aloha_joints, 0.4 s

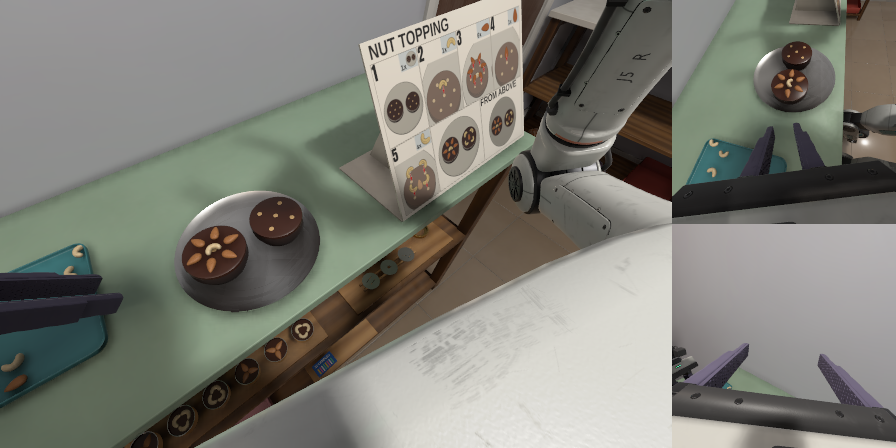R joints 52 34 5 140 -114 86 20, 446 -153 429, 79 61 -7, 61 -79 4, 128. L joints 77 73 -73 132 -89 62 -1, 401 167 101, 28 -47 -84, -86 -51 0, 35. Torso joints 303. Camera 137 -33 444, 54 -26 -80, -44 -90 0
[1.344, 1.278, -1.280, 2.309, -1.561, 1.090, -0.016, 0.28, 0.914, 0.591, 0.086, 2.439, -1.993, 1.509, 0.356, 1.00, 0.303]

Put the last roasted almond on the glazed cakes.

[1.371, 1.336, -1.270, 2.427, -1.765, 1.293, 0.590, 0.28, 0.915, 0.591, 0.084, 2.440, -1.994, 1.510, 0.357, 1.00, 0.303]
